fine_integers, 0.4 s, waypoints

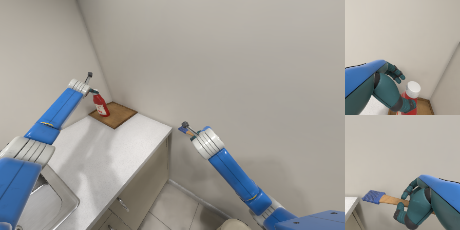R 524 -136 1041, 47 32 -82, 58 -82 0, 4, tips 18 34 106, 18 61 108, 6 45 63. L 847 471 1131, 77 -14 -62, -20 -98 -3, 57, tips 15 -11 124, 21 -82 125, 4 -83 125. Base. Head -3 38. Camera 141 -3 1479, 79 -4 -62, -5 -100 0
52379,-13564,104107,-27093,-8609,-8463,410,1783,3358,10642,1834,6053,10795,642,4484,6268,84702,47130,113093,27569,-3074,13462,5653,1511,-1107,12444,2109,-8246,12533,378,-8273,12502,0,0,0,-522,6606

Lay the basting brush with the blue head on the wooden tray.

52365,-13576,104119,-27094,-8602,-8470,21,1793,3850,10369,1894,5561,10523,640,4481,6254,78261,41044,114008,27247,-3310,13593,5631,1509,-1140,12443,2096,-8259,12557,384,-8311,12499,0,2,2,-526,6604
